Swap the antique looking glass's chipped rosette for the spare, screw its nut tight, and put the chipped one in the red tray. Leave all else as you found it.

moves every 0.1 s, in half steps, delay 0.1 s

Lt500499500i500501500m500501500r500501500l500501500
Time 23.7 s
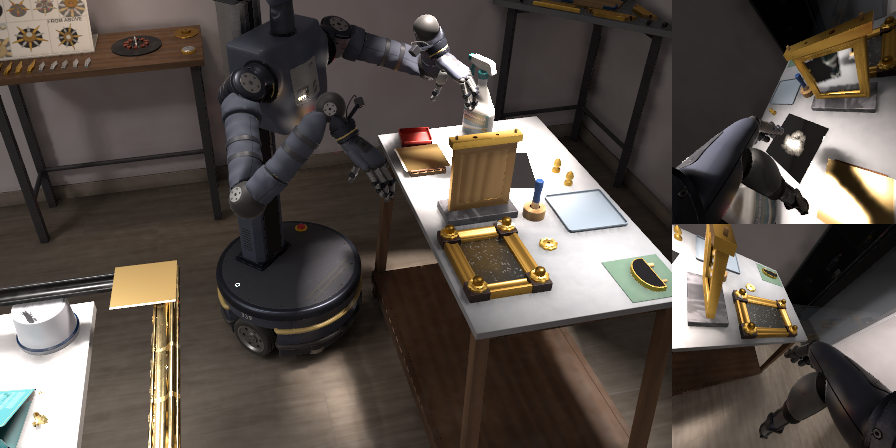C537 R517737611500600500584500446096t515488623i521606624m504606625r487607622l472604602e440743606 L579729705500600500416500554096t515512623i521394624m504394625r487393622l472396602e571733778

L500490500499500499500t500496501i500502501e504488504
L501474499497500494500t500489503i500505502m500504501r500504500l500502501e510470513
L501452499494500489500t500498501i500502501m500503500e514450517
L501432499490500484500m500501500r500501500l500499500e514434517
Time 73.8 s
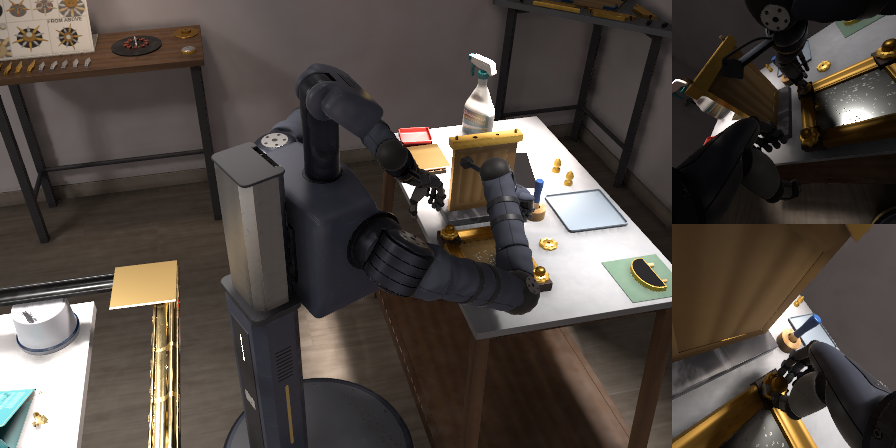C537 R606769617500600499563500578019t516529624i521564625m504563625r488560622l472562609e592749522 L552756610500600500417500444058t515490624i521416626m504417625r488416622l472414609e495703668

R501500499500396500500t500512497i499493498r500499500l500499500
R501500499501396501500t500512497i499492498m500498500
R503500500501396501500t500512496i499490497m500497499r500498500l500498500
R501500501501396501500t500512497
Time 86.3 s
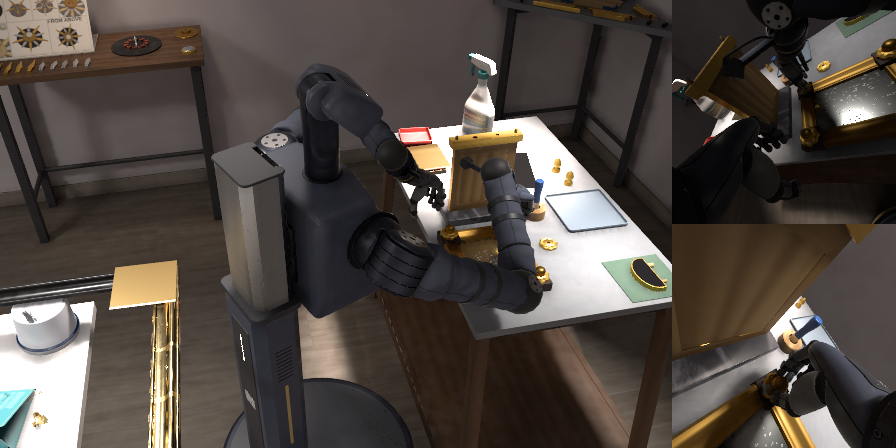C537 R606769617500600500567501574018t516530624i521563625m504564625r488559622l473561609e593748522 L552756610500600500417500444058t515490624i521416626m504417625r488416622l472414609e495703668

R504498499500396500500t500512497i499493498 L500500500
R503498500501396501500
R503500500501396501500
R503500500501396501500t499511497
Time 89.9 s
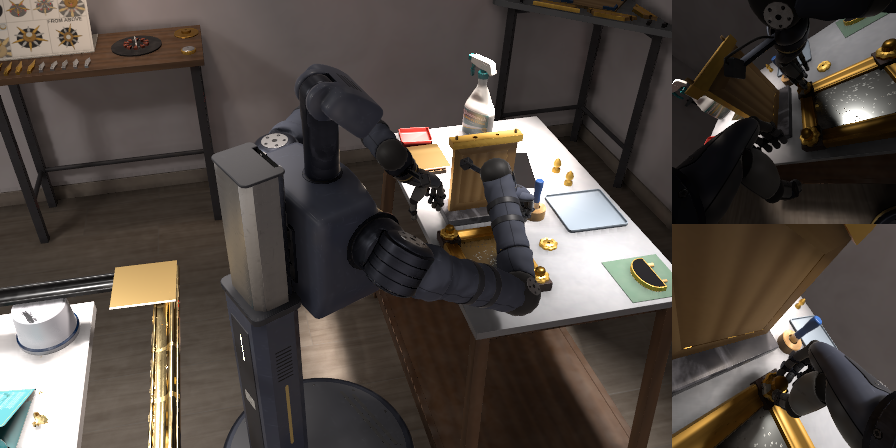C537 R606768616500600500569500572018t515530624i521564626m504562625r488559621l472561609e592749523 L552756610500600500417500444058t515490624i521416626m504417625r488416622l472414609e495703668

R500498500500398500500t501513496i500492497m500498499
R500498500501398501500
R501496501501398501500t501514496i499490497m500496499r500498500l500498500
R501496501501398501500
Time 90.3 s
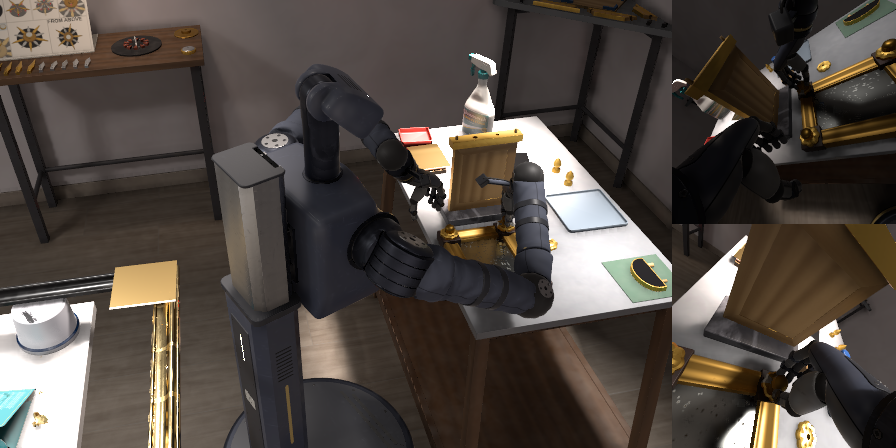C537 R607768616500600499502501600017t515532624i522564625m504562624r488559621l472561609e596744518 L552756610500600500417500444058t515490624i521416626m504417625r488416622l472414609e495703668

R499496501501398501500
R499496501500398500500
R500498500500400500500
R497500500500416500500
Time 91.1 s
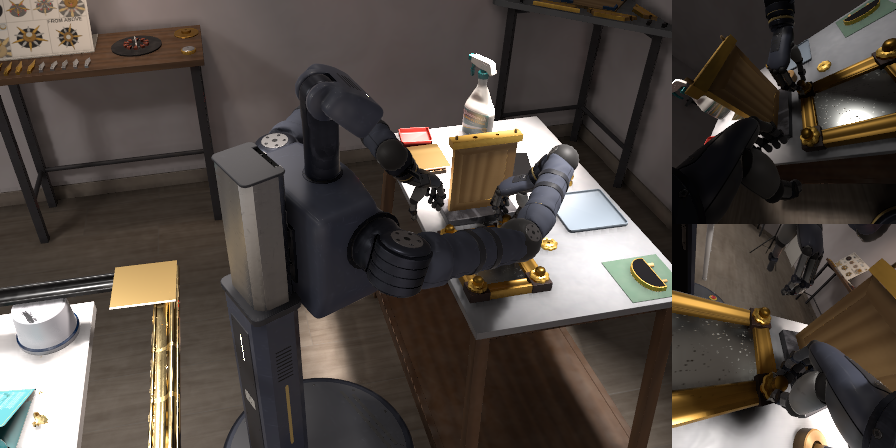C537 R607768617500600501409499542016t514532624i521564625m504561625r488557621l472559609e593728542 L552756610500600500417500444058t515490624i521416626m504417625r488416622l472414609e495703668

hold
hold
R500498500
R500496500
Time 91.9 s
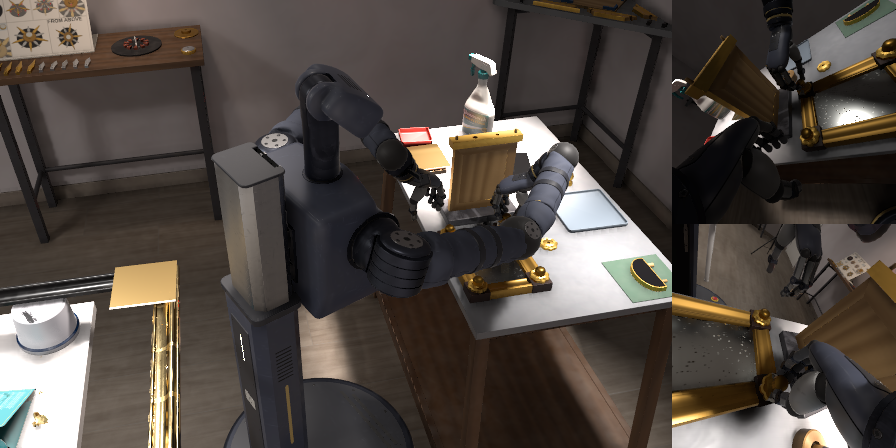C537 R607766617500600500409500541016t514532624i521564625m504561625r488557621l472559609e593727543 L552756610500600500417500444058t515490624i521416626m504417625r488416622l472414609e495703668

Rt503513496
R500498500
R499496499
R500480497
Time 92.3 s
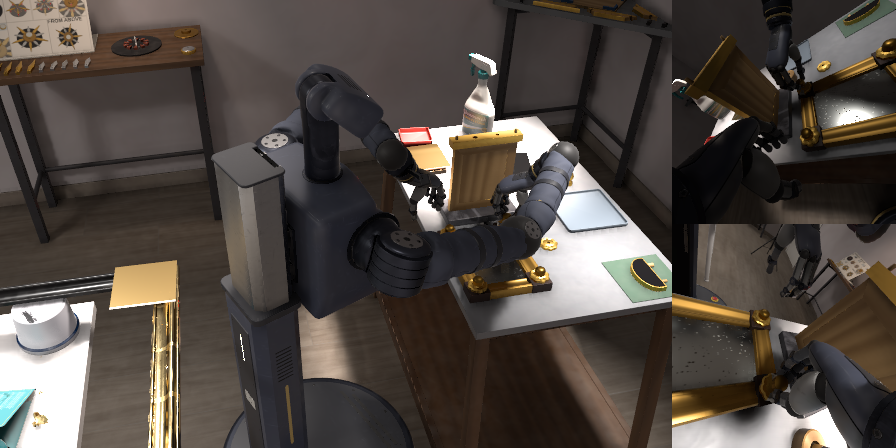C537 R607766617500600500409500541016t515532624i521564625m504561625r488557621l472559609e593726543 L552756610500600500417500444058t515490624i521416626m504417625r488416622l472414609e495703668

R504466496500502500500 L503500500
R513458484500506500500 L517500497
R524462470500514500500 L533500493e523494492
R537476458500524500500 L552500490e537492480
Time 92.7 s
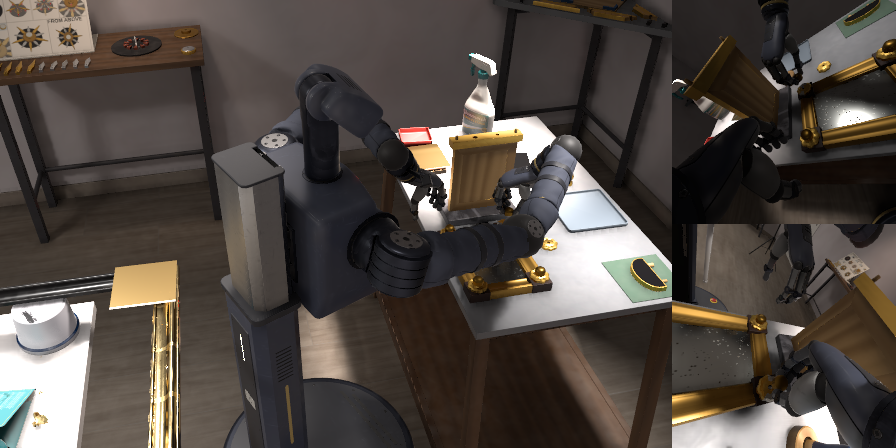C537 R608760615500600500410500543016t515532624i521564625m504561625r488557621l472559609e594725541 L554756610500600500417500444058t515490624i521416626m504417625r488416622l472414609e496703668

R544492450500532500500 L572500487
R548500446500536500500 L585500489
R551498443500536500500e521512425 L592500493
R551500441500534500500 L592502501
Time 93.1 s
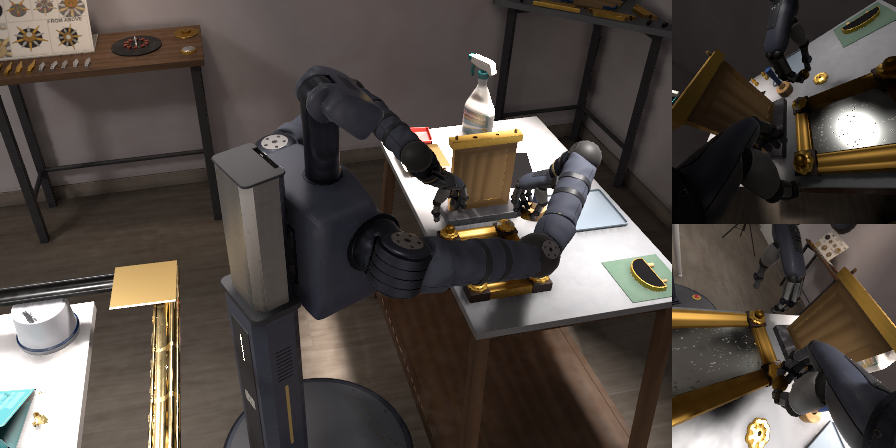C537 R617757605500600500422500562016t515532624i521564625m504561625r488557621l472559609e600728528 L569756607499600500417500444058t515490624i521416626m504417625r488416622l472414609e505702663

R551500441500534500500 L592502510
R549502442500536500500 L591502520
R547502445500536500500 L588502528e531504475
R538510453500534500500 L579506531e524500479
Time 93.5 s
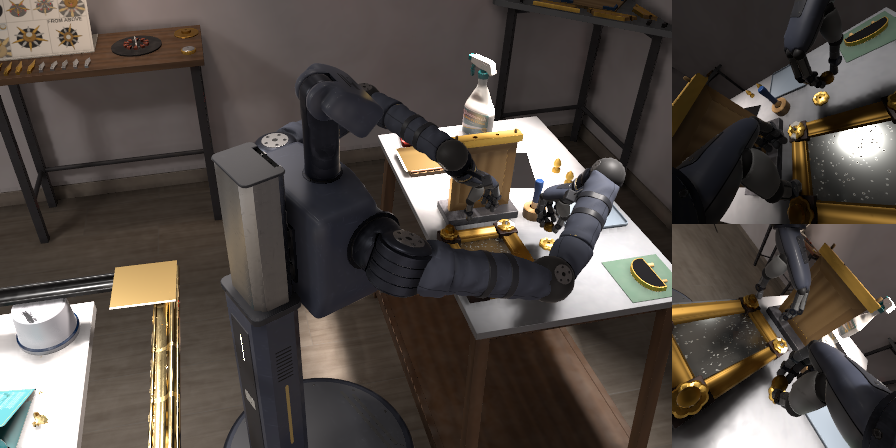C537 R628757591500600500441500581016t515532624i521564625m504561625r488557621l472559609e603731512 L589757609499600500417499444058t515490624i521416626m504417625r488416622l472414609e514703656

R531518463500532500500e500516452 L568512528
R527542470500520500500e494516463 L551522523
R523564475 L534530517
R513572484 L518534510
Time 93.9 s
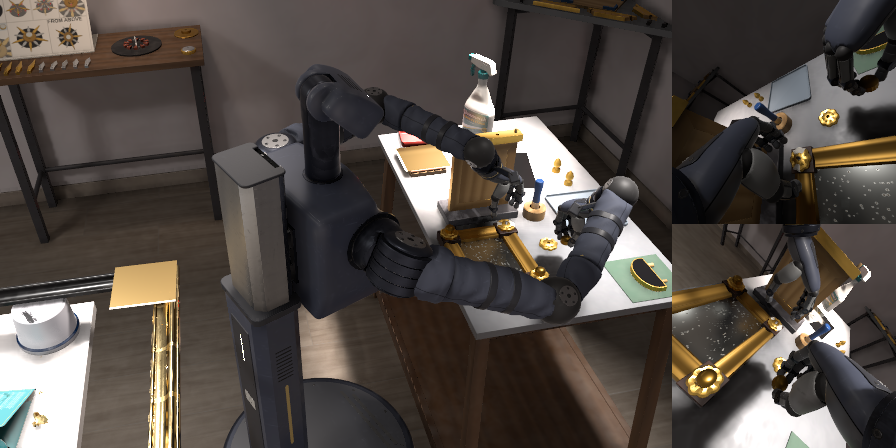C537 R636762583500600500461500592016t515532624i521564625m504561625r488557621l472559609e603734502 L604759615499600500417499444058t515490624i521416626m504417625r488416622l472414609e520704651

R506558494t501512496 L507524504
R500542500 L500514500
R497530500
R499518501
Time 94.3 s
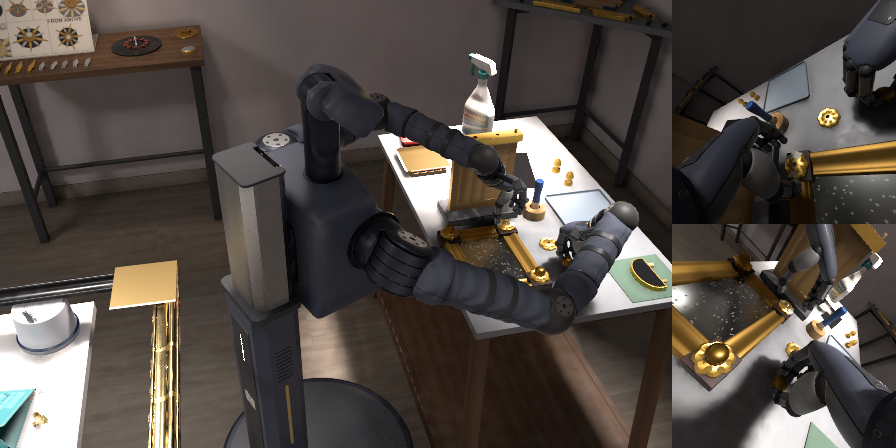C537 R638775580500600500461500592016t515532624i521564625m504561625r488557621l472559609e601740500 L607765616500600500417500444058t515490624i521416626m504417625r488416622l472414609e521707650

R500510500t501509498i500492498
Rt500503499i500497499m500499499
Rt500499500i500501500m500501500r500501500l500501500
Rt500498500i500502500m500502500r500503500l500503500
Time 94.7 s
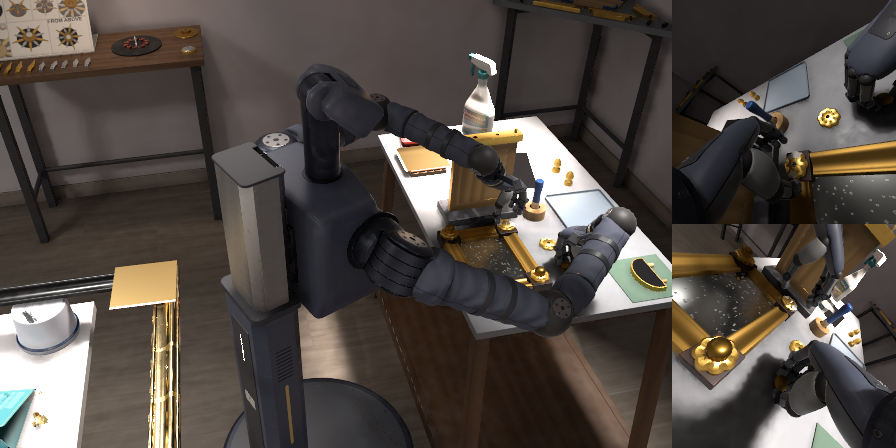C537 R638778581500600500461500592017t515531624i521564625m504561625r488557621l472559609e600741500 L607765616500600500417500444058t515490624i521416626m504417625r488416622l472414609e521707650

Rt500497500i500504500m500504500r500504500l500504500
Rt500496500i500504500m500505500r500505500l500505500
Rt500493500i500506500m500508500r500512500l500511500
Ri500504500l500511500
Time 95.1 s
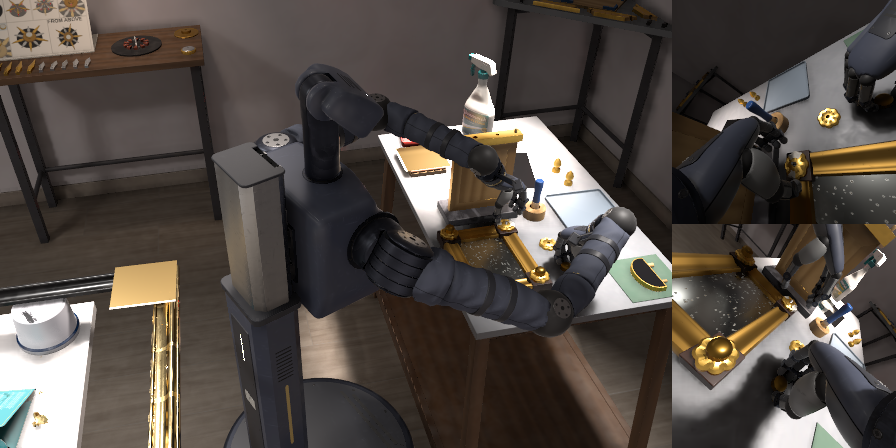C537 R638778581500600500461500592024t514527624i521568626m504565625r488561621l472563609e600741500 L607765616500600500417500444058t515490624i521416626m504417625r488416622l472414609e521707650

hold
hold
Rt501499500
R500498500l500501500
hold
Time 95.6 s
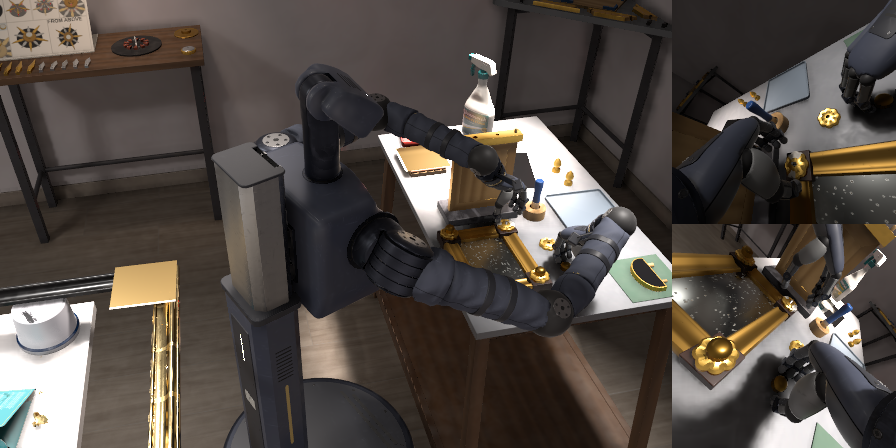C537 R638778581500600500461500592035t514522624i521572626m504572625r488572621l472574609e600741500 L607765616500600500417500444058t515490624i521416626m504417625r488416622l472414609e521707650

R499496501
Rr500501500
R500498500
hold
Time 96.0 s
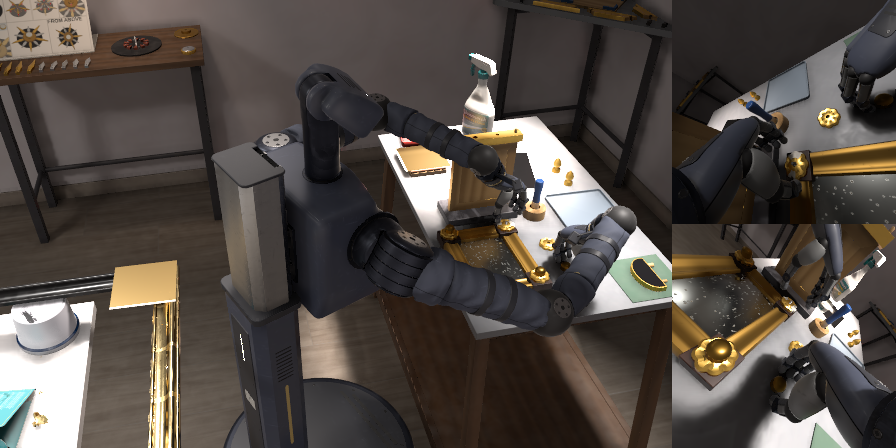C537 R638777581500600500461500592035t515522624i521572626m504572625r487573621l472575609e600741500 L607765616500600500417500444058t515490624i521416626m504417625r488416622l472414609e521707650

hold
L500512500t500499500r500501500l500501500
L499524501t500497500i500503500m500503500r500503500l500503500
L499526501t500495500i500502500m500501500
L500524503t500497500i500503500m500503500r500503500l500503500
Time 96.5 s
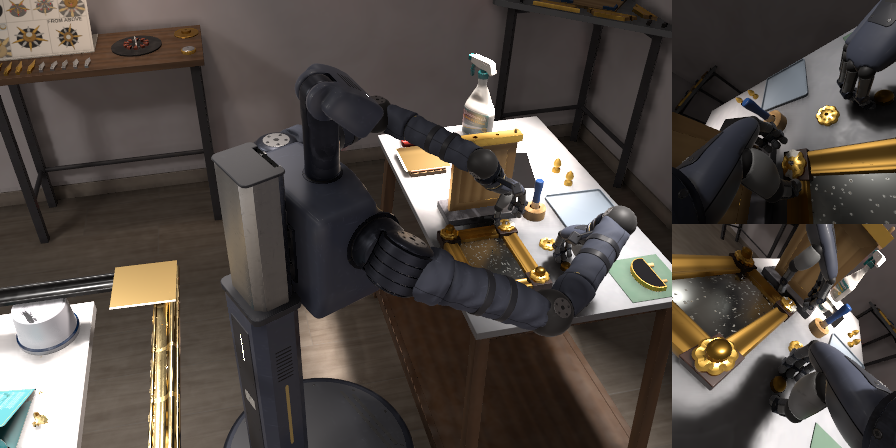C537 R638777581500600500461500592035t515522624i521572626m504572625r487573621l472575609e600740500 L607768616500600500417500444055t515488624i521418626m504418625r488418622l472416609e521709650

L500518500t500498500i500501500m500501500r500503500l500502500
L499512499t501493500i500504500m500503500
L499506499t500498500i500501500m500501500l500501500
L500502500t500493500i500504500m500502500
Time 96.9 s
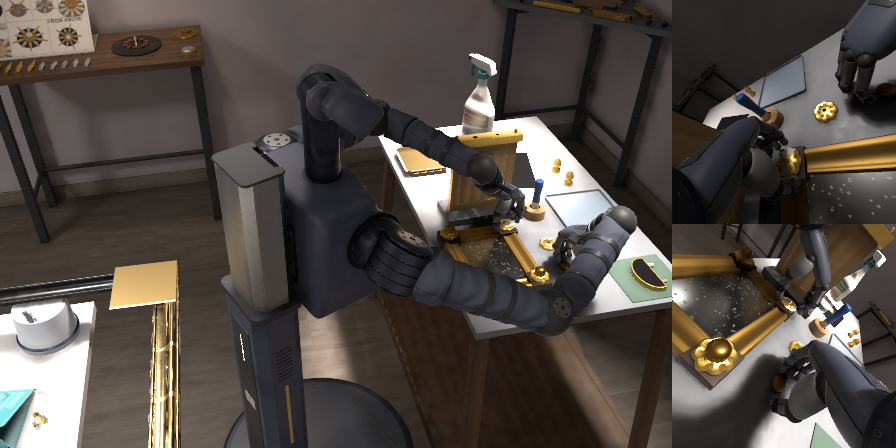C537 R638777581500600500461500592035t515522624i521572626m504572625r487573621l472575609e600740500 L607772616500600500417500444048t515483624i521421626m504420625r488421622l472419609e521711650

Lt500502500i500501500
L500500500t500496500i500506500m500505500r500505500l500505500
Lt500501500i500506500
Lm500505500r500505500l500505500
Lt500499500i500502500m499500500r500506500l500506500
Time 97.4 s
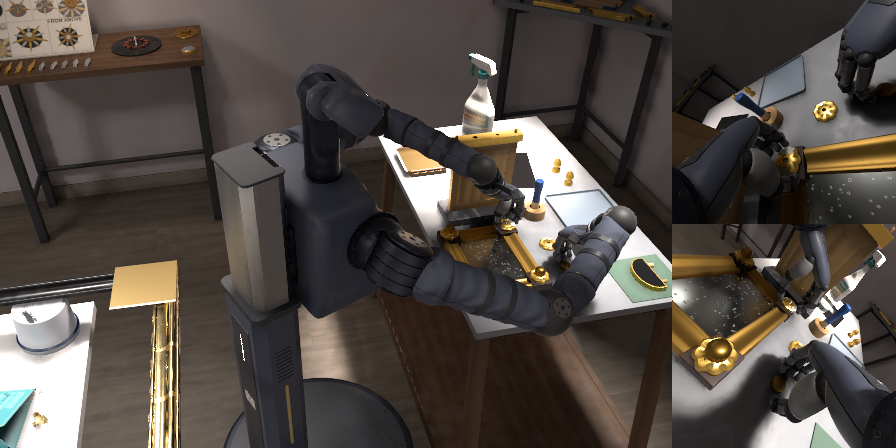C537 R638777581500600500461500592035t515522624i521572626m504572625r487573621l472575609e600740500 L607772616500600500417500444042t515482625i521425626m504424625r488425622l472423609e521711650

Lt501491499i500503499m499500500
Lt501485498i500505499m500501500l500503500
Lt501483497i500507498m500503499
Lt501486497i500509498
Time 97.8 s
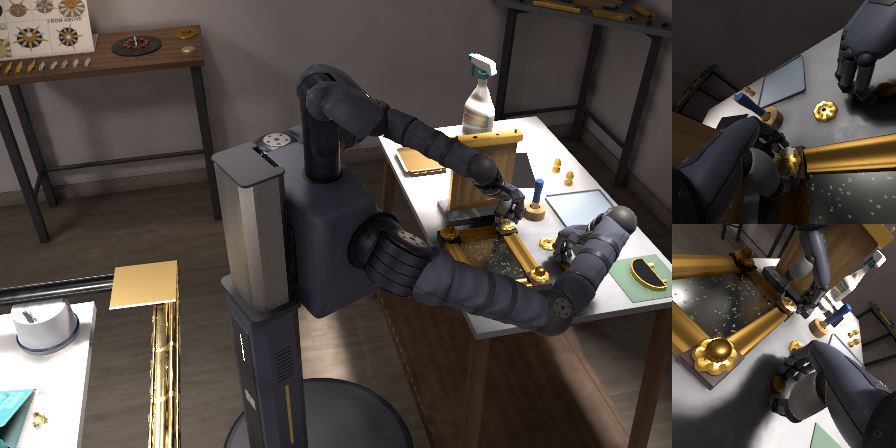C537 R638777581500600500461500592035t515522624i521572626m504572625r487573621l472575609e600740500 L607772616500600500417500444041t515481624i521425626m504425625r488430622l472428609e521711650

Lt501486497i500511498m500506498r500501500l500501500
hold
hold
R500482500t500491501i500509500m500509501r500509500l500508500 L500482500
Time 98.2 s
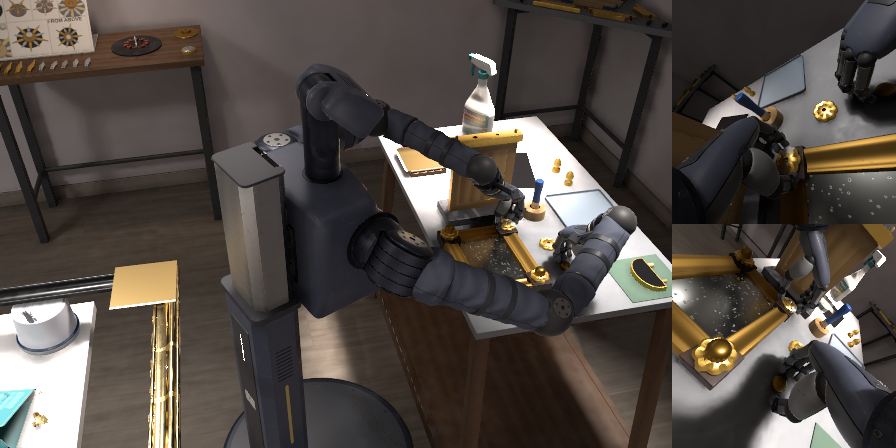C537 R638777581500600500461500592035t515522624i521572626m504572625r487573621l472575609e600740500 L607772616500600500417500444040t515480624i521426625m504425625r488431622l472429609e521711650

R499462504t500489501i500511500m500512501r500511500l500511500 L497462500
R493450527t500490500m500510500 L486440497
R484452552500498500500 L470432493
R480472571500496500500 L441450489e470466527
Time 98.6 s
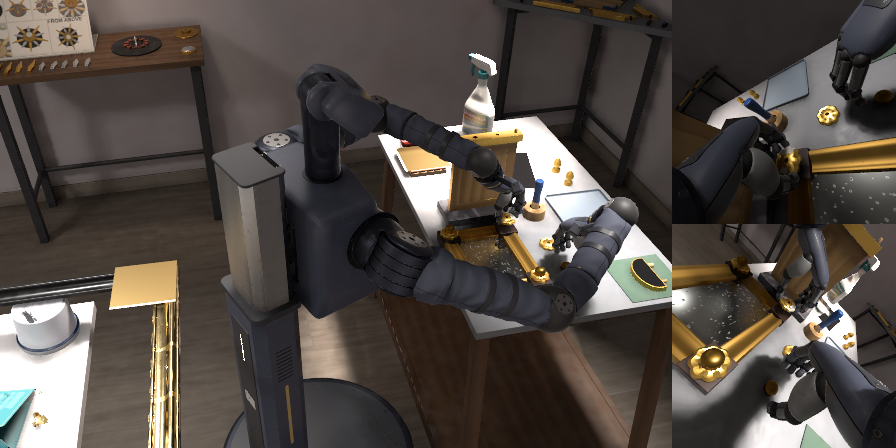C537 R637771583500600500461500592055t515512625i521582626m504582626r487583621l472585609e602738502 L606764616500600500417500444040t515480624i521426625m504425625r488431622l472429609e520708651

R480492579500496500500 L414474484
R482504572500496500500 L402490479
R486510559 L401498477
R490520535 L400502476e462496527
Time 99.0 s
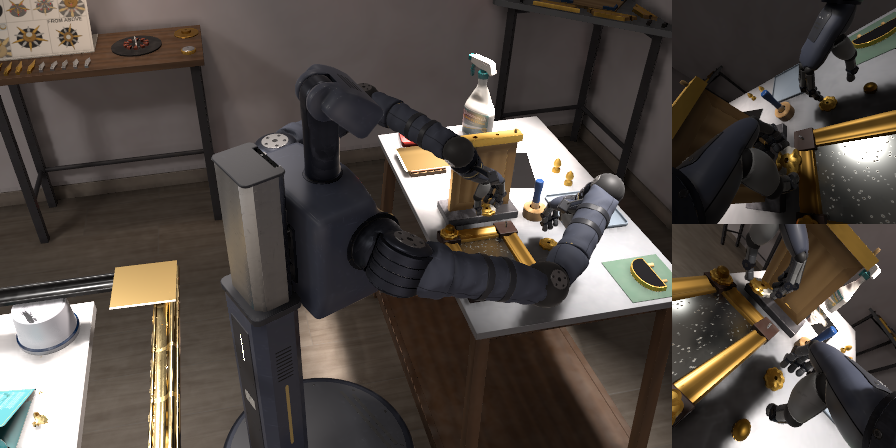C537 R633767599500600500458500591058t515510624i521583626m504583625r487584621l472585609e601735517 L589757613501600500417501444040t515480624i521426625m504425625r488431622l472429609e512703658

R496522516 L400502482e460492525
R500514503500500500500 L401500497
R500504500 L404500517
L421500548
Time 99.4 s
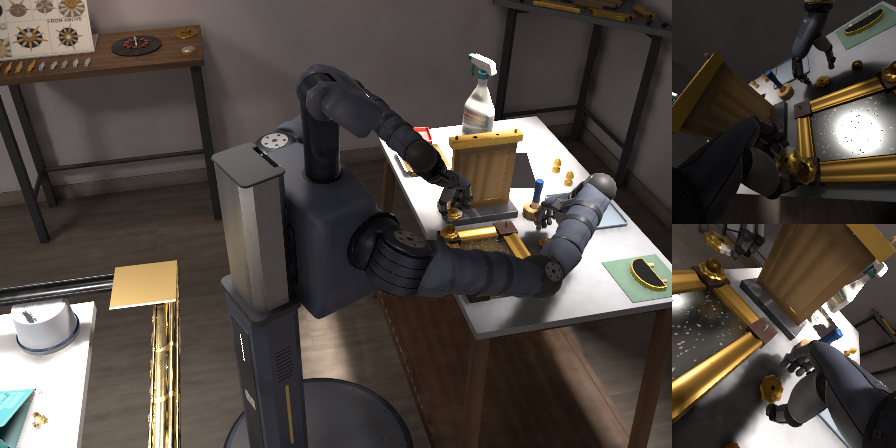C537 R632772604500600500458500591058t515510624i521583626m504583625r487584621l472585609e600735521 L567757610501600500417501444040t515480624i521426625m504425625r488431622l472429609e502702664

L441502576
L455502591e380496535
Re503496497 L460502593
L463500593
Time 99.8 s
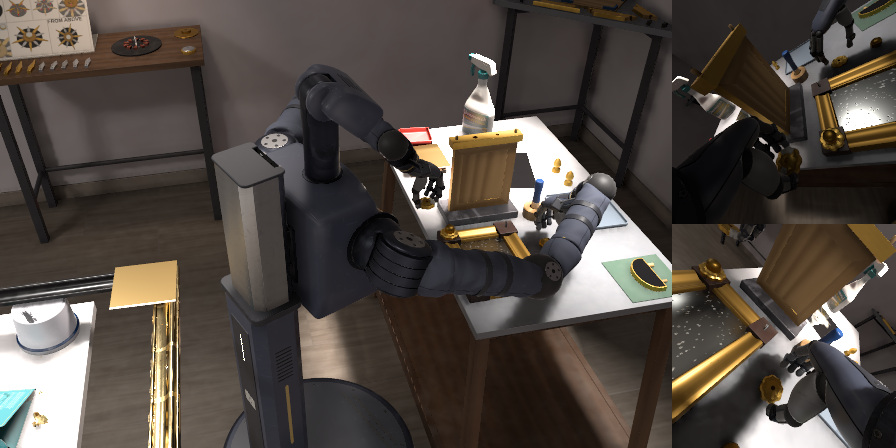C537 R632772604500600500458500591058t515510624i521583626m504583625r487584621l472585609e600735521 L553757625500600500417500444040t515480624i521426625m504425625r488431622l472429609e480703673

L465498595
L466500596
L472500599
L486500599
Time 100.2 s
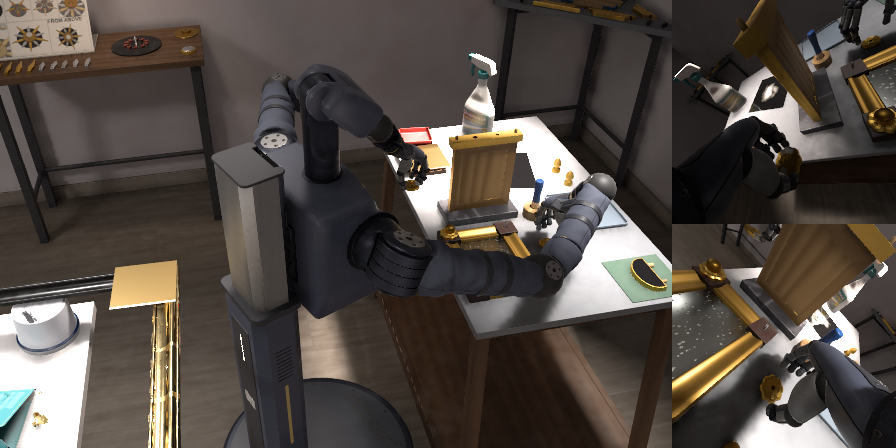C537 R632771604500600500458500591058t515510624i521583626m504583625r487584621l472585609e600734521 L545757646500600500417500444040t515480624i521426625m504425625r488431622l472429609e455703675

L503500599
L523500596
L538500592
L542498585e530492504
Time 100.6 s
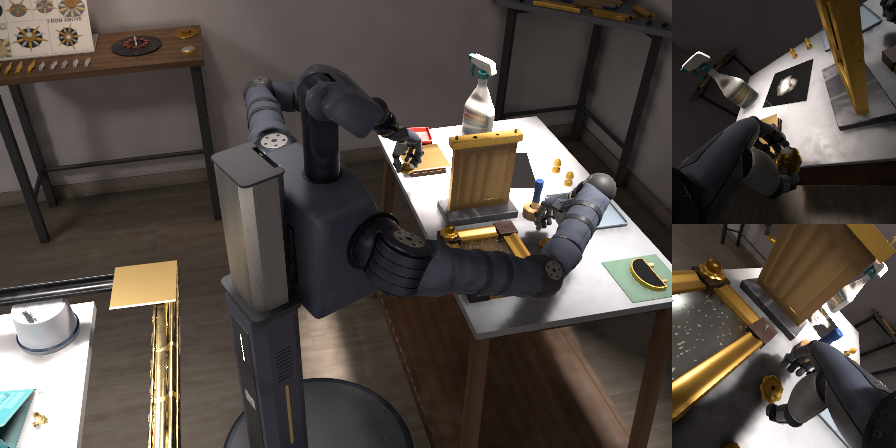C537 R632771604500600500458500591058t515510624i521583626m504583625r487584621l472585609e600734521 L545757668500600500417500444040t515480624i521426625m504425625r488431622l472429609e446705673

L540498576
L533498564
L527500552
L521500538
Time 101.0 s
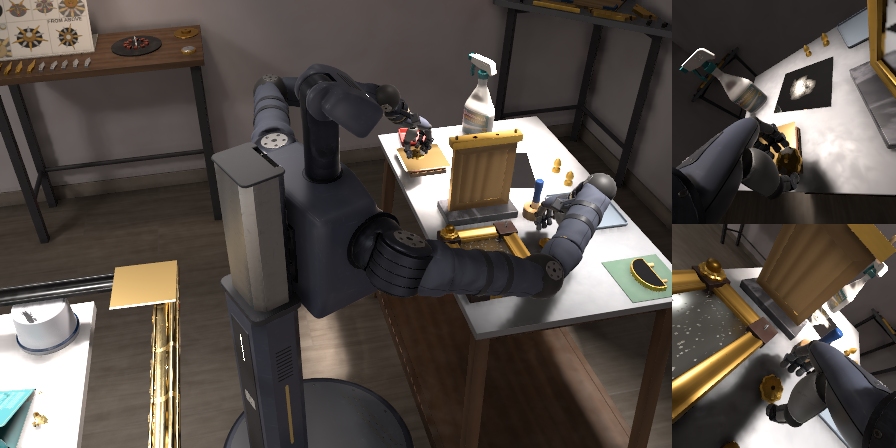C537 R632771604500600500458500591058t515510624i521583626m504583625r487584621l472585609e600734521 L554757685500600500417499444040t515480624i521426625m504425625r488431622l472429609e453704674

L514500525t502485497m501504499
L507498513
hold
hold
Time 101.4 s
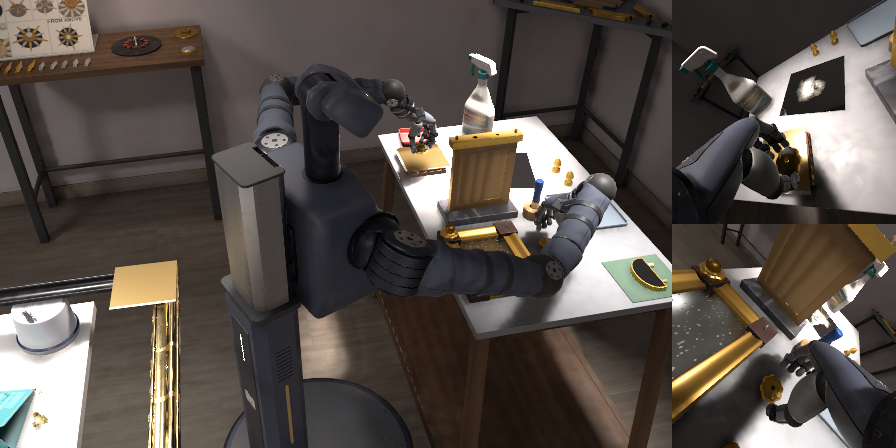C537 R632771604500600500458500591058t515510624i521583626m504583625r487584621l472585609e600734521 L557757691500600500417500444040t515480624i521426625m504425625r488431622l472429609e456704675

hold
R500512500t500501500i500499500m500499500r500499500 L500500500
R500524500500502500500t500503500i500497500m500497500r500497500l500497500
R500528500t500506500i499498500m500499500
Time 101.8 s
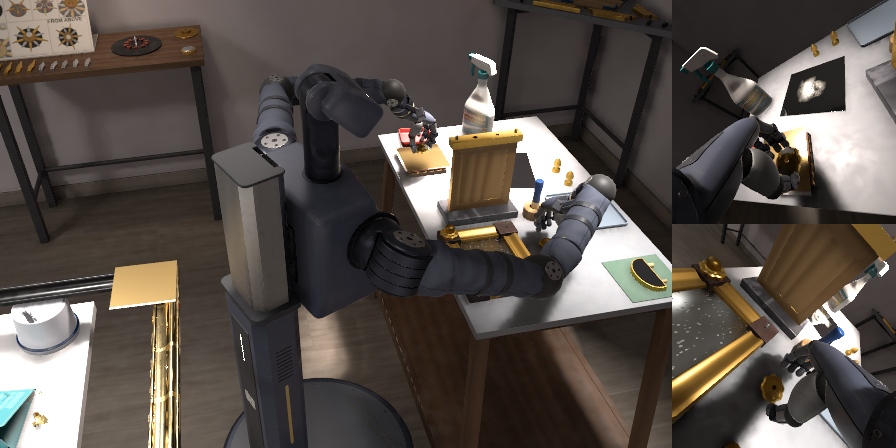C537 R632773604500600500458500591057t515511624i521583626m504583625r487583621l472585609e600735521 L557757691500600500417500444040t516480624i521426625m504425625r488431622l472429609e456704675

R499522499t500504500i500497500m500497500r500497500
R499518499i500498500m500499500r500497500l500498500
R500512500t500507500i500495500m500497500
R500506500t500501500i500499500m500499500
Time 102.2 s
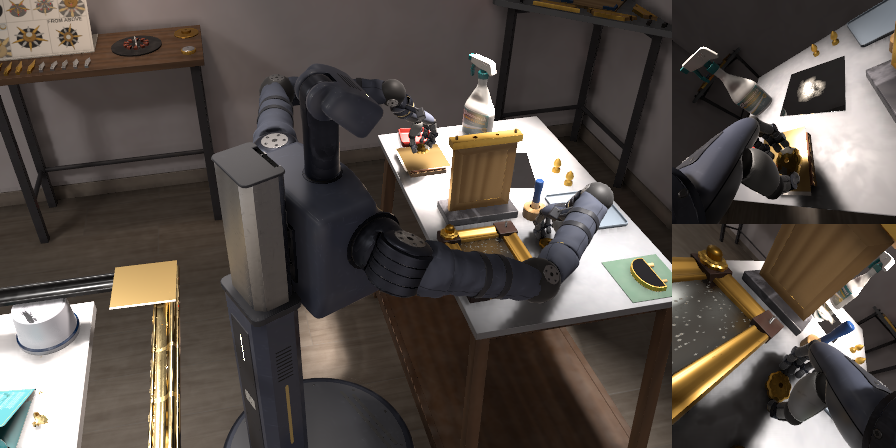C537 R632778604500600500458500591050t515515624i521579626m504580625r488579621l472582609e599737521 L557757691500600500417500444040t516480624i521426625m504425625r488431622l472429609e456704675

Rt500507499i500496499m500497499
Rt500502500i500495500m500496500r500496500l500496500
Rt500504500m500495500r500495500l500495500
Rt500498500i500501500l500495500
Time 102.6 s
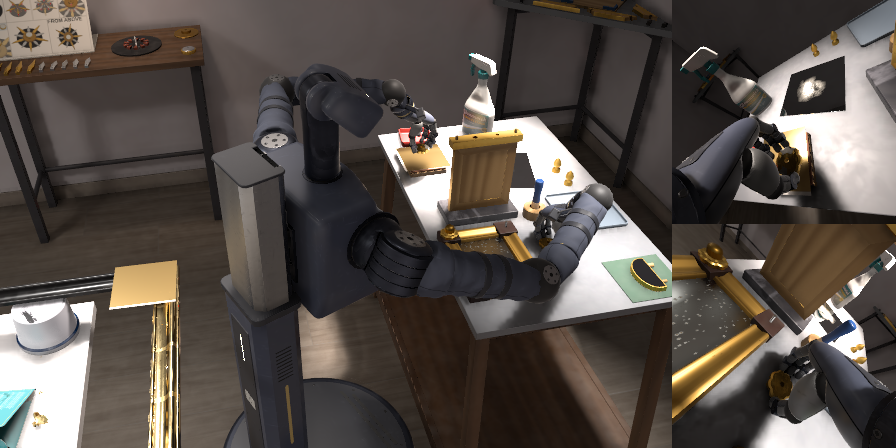C537 R632778604500600500458500591042t515519624i521576625m504577625r488577621l472579609e599737521 L557757691500600500417500444040t516480624i521426625m504425625r488431622l472429609e456704675

Rt500499500i500499500m501500500r500495500l500495500
Rt500506499i500496499m501500500r500496500l500496500
Rt501513498i500493499m500498499
Rt501516497i500492498m500496499
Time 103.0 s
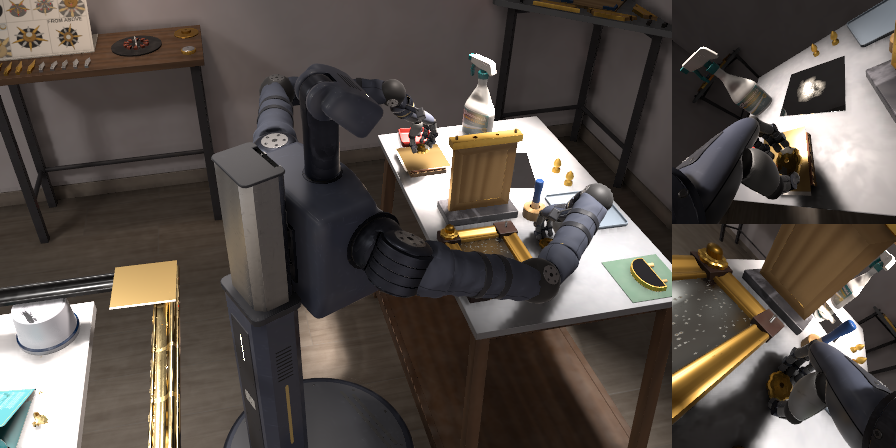C537 R632778604500600500458500591042t515519624i521575625m504576625r488571621l472573609e599737521 L557757691500600500417500444040t516480624i521426625m504425625r488431622l472429609e456704675

R500496500i499492499
R500482500i499491499r500499500l500499500
R500462500t501513498
R496436501m500495499
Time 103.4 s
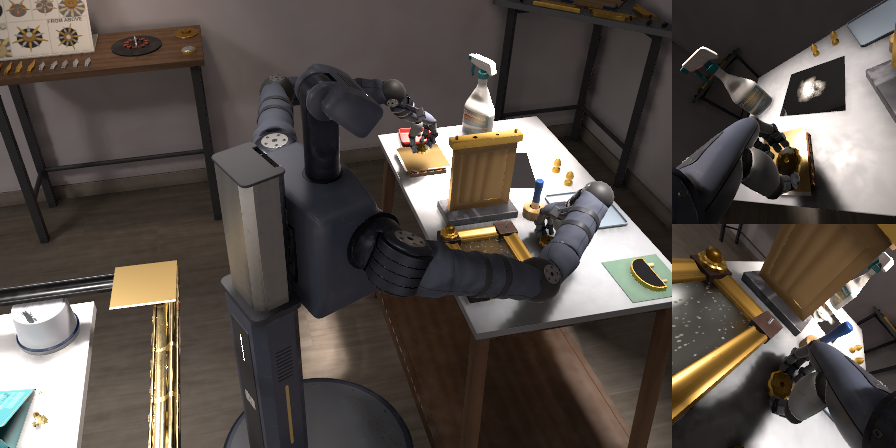C537 R632776604500600500458500591040t515521624i521575626m504576625r488570621l472572609e599737521 L557757691500600500417500444040t516480624i521426625m504425625r488431622l472429609e456704675

R492422503500502500500
R479428510500510500500
R467446516500518500500
R462466518500526500500
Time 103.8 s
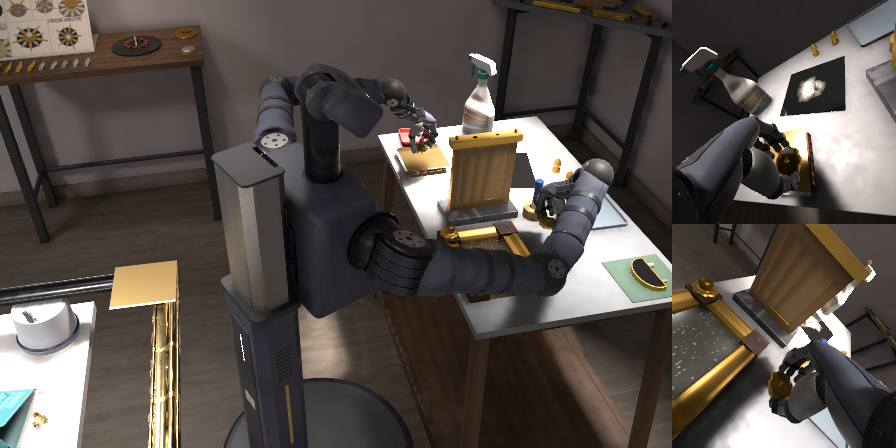C537 R629761606500600500463500593040t515520624i521575626m504575625r488569621l472572609e601732520 L557757691500600500417500444040t516480624i521426625m504425625r488431622l472429609e456704675

R462482518500532500500
R456494521500534500500
R451498524500536500500e497514489
R452502523500536500500e497510492
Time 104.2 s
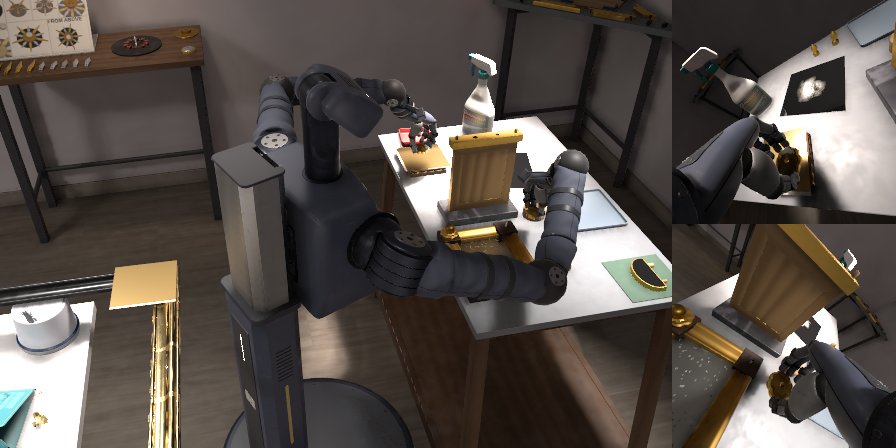C537 R619757610500600500487500599040t515520624i521575626m504575625r488569621l472572609e601735517 L557757691500600500417500444040t516480624i521426625m504425625r488431622l472429609e456704675

R459504518501536501500
R467506516501534501500
R473508513501528501500
R472520514500518500500
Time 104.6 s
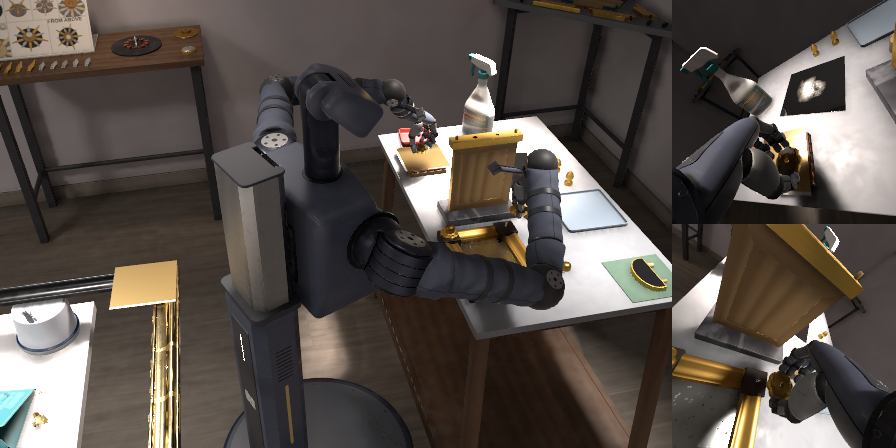C537 R611758614500600500513500599040t515520624i521575626m504575625r488569621l472572609e600738516 L557757691500600500417500444040t516480624i521426625m504425625r488431622l472429609e456704675

R469532514
R479534510
R492528503
R499516499
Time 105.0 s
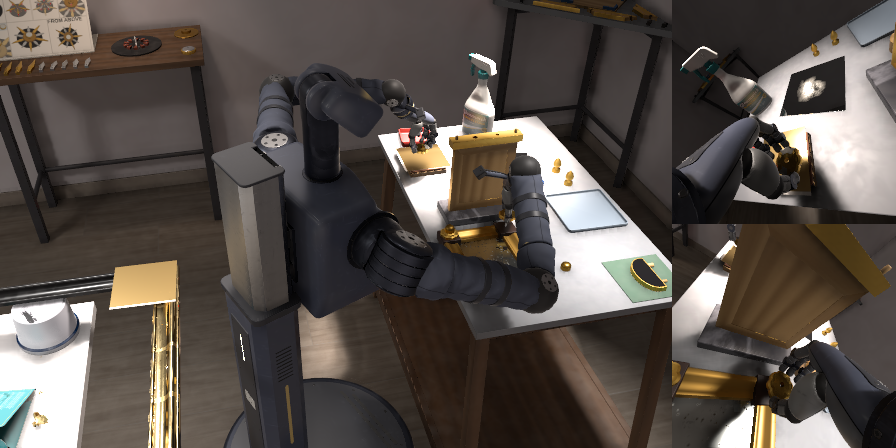C537 R606764617500600500519500598040t515520624i521575626m504575625r488569621l472572609e598741518 L557757691500600500417500444040t516480624i521426625m504425625r488431622l472429609e456704675

hold
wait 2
R500502500
R500504500
R500506500
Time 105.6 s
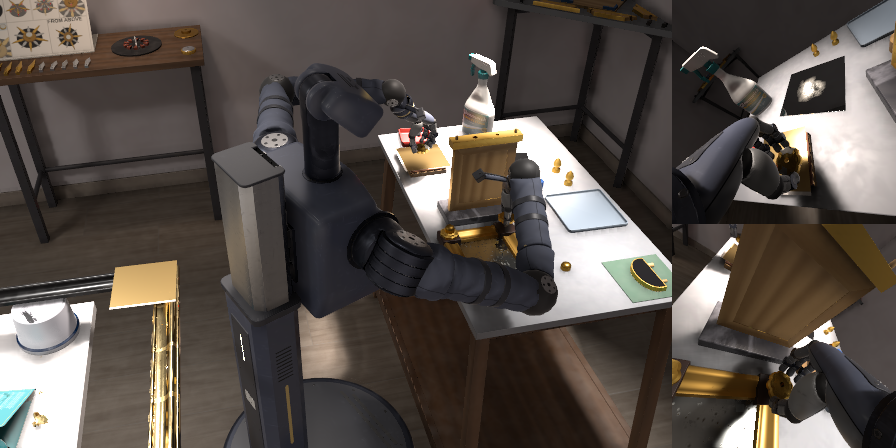C537 R606766617500600500518500598040t515520624i521575626m504575625r488569621l472572609e597742517 L557757691500600500417500444040t516480624i521426625m504425625r488431622l472429609e456704675

R500508500
R499510499
R499510499
R501510499
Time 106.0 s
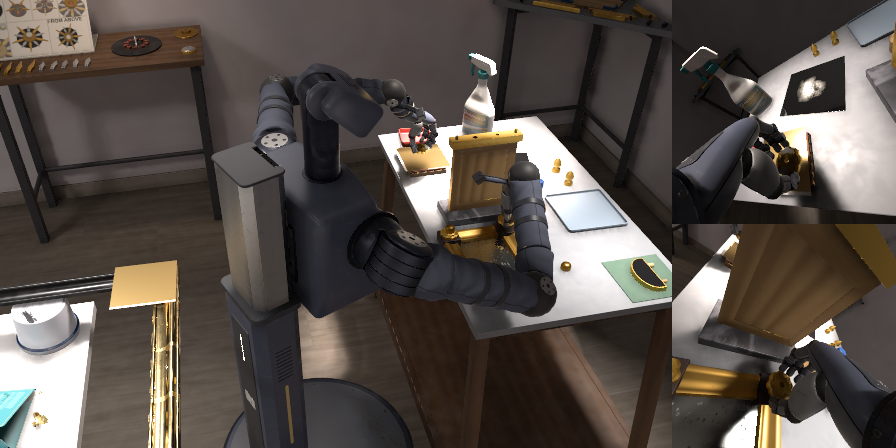C537 R606768617500600500518500598040t515520624i521575626m504575625r488569621l472572609e597743517 L557757691500600500417500444040t516480624i521426625m504425625r488431622l472429609e456704675

R501510499
R500510500t500513497m500496499
R500510500
R500508500
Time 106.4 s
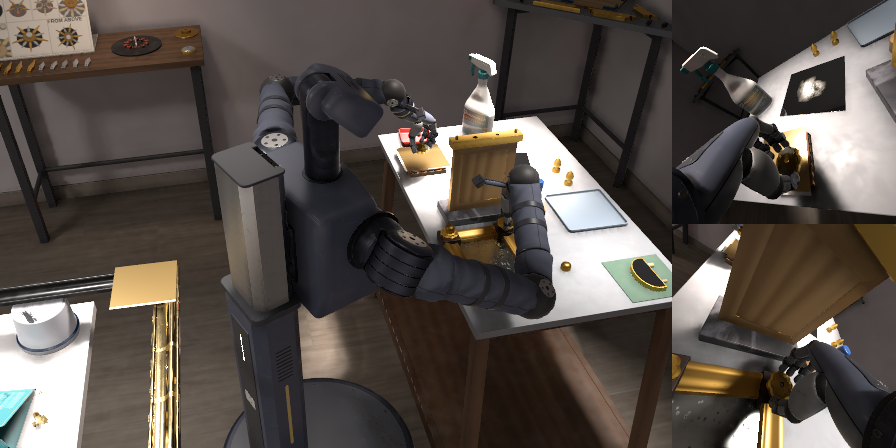C537 R606770617500600500518500598040t515520624i521575626m504575625r488569621l472572609e596744516 L557757691500600500417500444040t516480624i521426625m504425625r488431622l472429609e456704675

R500508500
R500506500 Lt503485497
hold
R499500499
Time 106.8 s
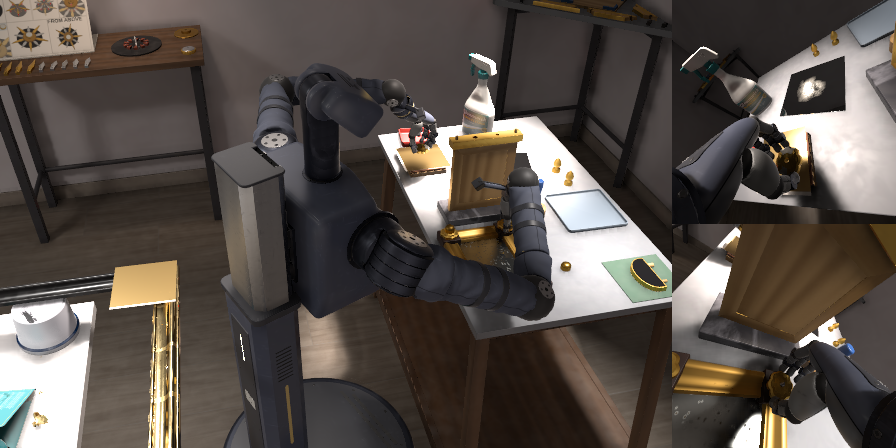C537 R606772617500600500518500598040t514520624i521575626m504576625r488569621l472572609e596745516 L557757691500600500417500444040t516480624i521426625m504425625r488431622l472429609e456704675

hold
R500500500
hold
R500500500
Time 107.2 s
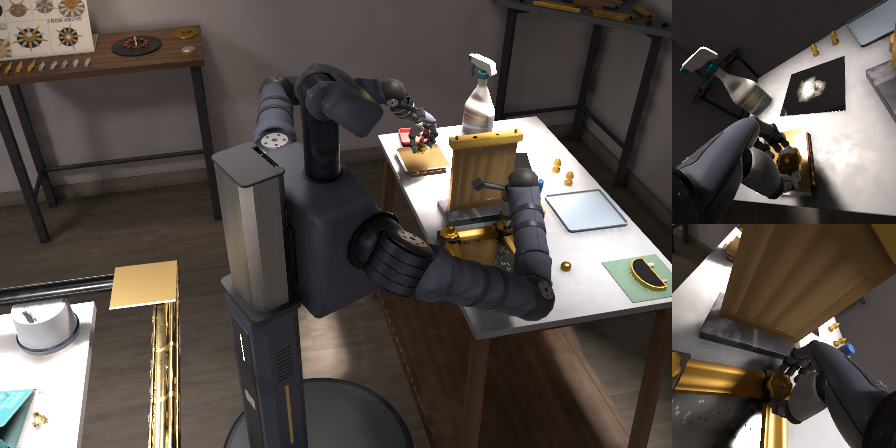C537 R606772617500600500518500598040t514520624i521575626m504576625r488569621l472572609e596745516 L557757691500600500417500444040t517480624i521426625m504425625r488431622l472429609e456704675

R500502500 Lt500485497
hold
hold
Rt501510499i500493499m500497500
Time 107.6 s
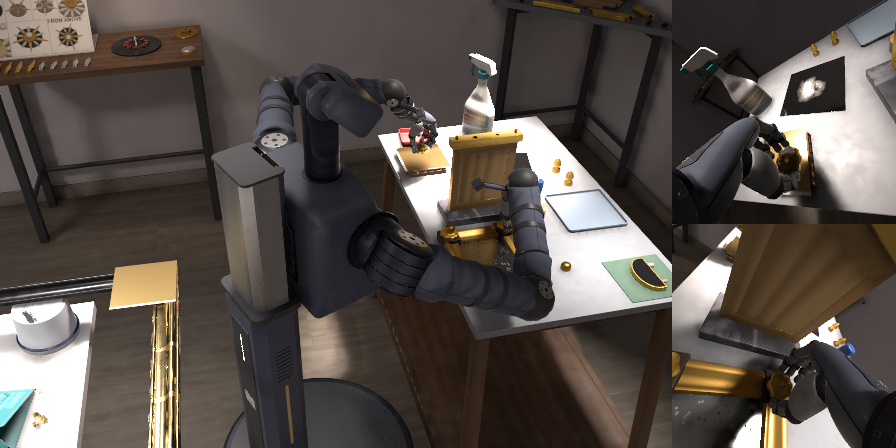C537 R606772617500600500518500598040t514520624i521574626m504575625r488569621l472572609e596745516 L557757691500600500417500444040t517480624i521426625m504425625r488431622l472429609e456704675

Rt500503500i500498500m500499500
Rt500499500i500501500m500501500r500501500l500501500
Rt500498500i500502500m500502500r500503500l500503500
Rt500497500i500503500m500504500r500504500l500504500
Ri500503500
Rr500502500l500502500
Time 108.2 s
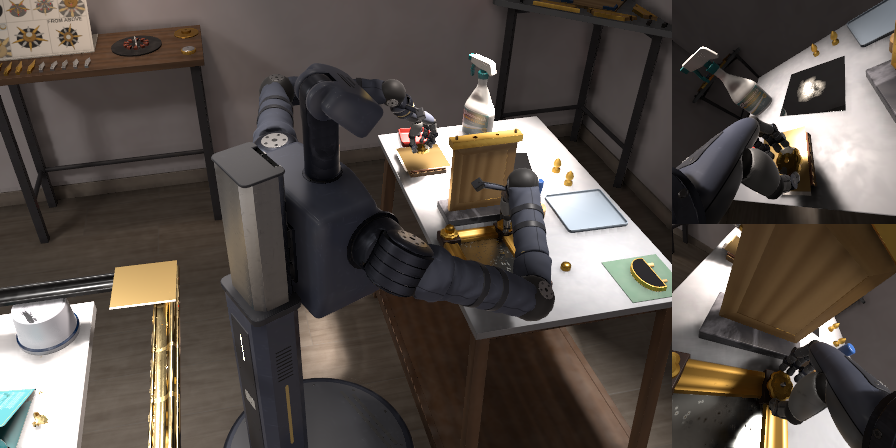C537 R606772617500600500518500598044t514517624i521577626m504577625r488572621l472574609e596745516 L557757691500600500417500444040t516480624i521426625m504425625r488431622l472429609e456704675

Rm500503500
hold
R500498500
R500494500
R500480500t500499500m500499500r500503500l500503500
R501464499t501499500m500498500r500505500l500505500
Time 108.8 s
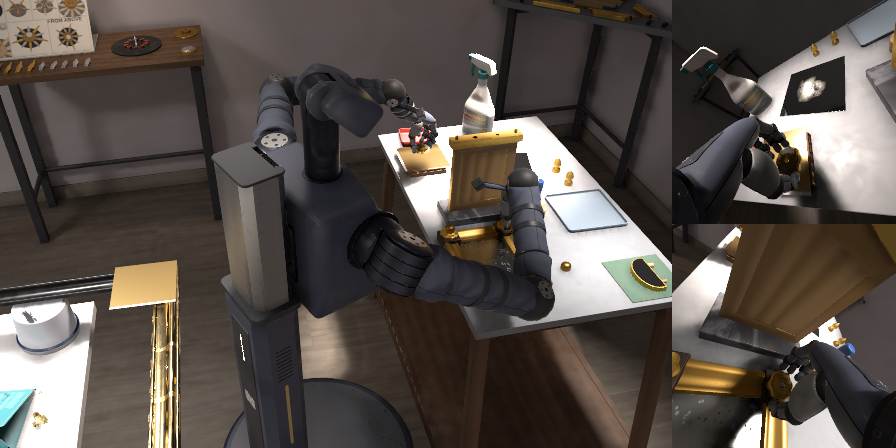C537 R606772617500600500518500598049t514516624i521579626m504581625r488574621l472576609e596745516 L557757691500600500417500444040t516480624i521426625m504425625r488431622l472429609e456704675

R508444492
R517434480t501505500i500495499m500497500r500497500l501497500
R530450465500488500500m500495500
R542474452499474501500i500495500
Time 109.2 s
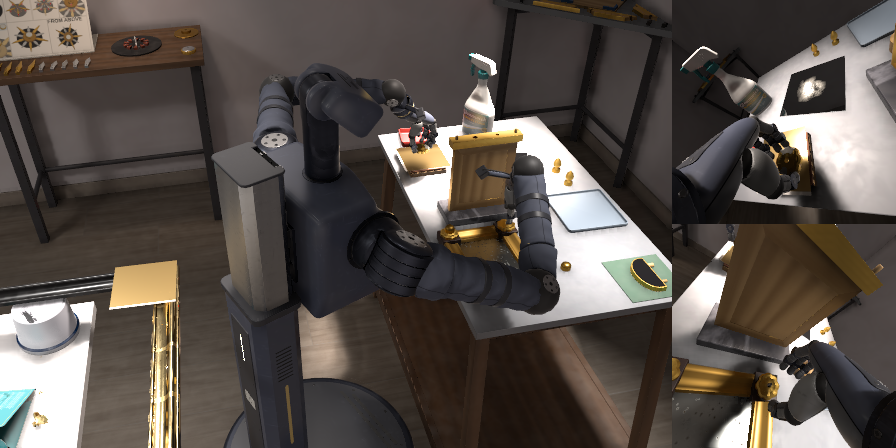C537 R608761615500600500519500598047t515516624i521578625m504579625r488578621l472580609e599740516 L557757691500600500417500444040t516480624i521426625m504425625r488431622l472429609e456704675

R557490438499470501500t500501500i500500501m500501500
R564496431500470500500t500505499i500498500m501500500
R565500426500470500500t500501500i500499500m500498500
R564500428500468500500t500503500i500497500m500498500
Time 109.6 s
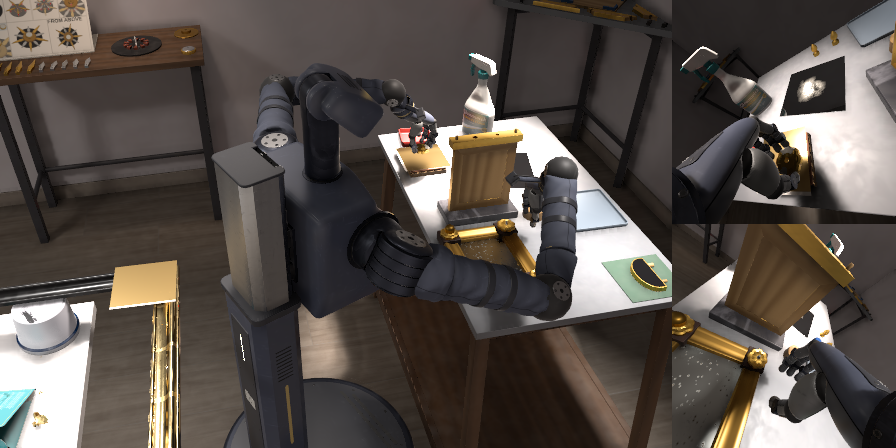C537 R619757602500600500497500600040t515521624i521574626m504576625r488574621l473576609e601737507 L557757691500600500417500444040t516480624i521426625m504425625r488431622l472429609e456704675

R561504434500468500500t500498500i501500500m499498500
R552510442500470500500t500498500i500501500m500499500 Lt500485497
R542524452500478500500i500501500
R534538463500486500500
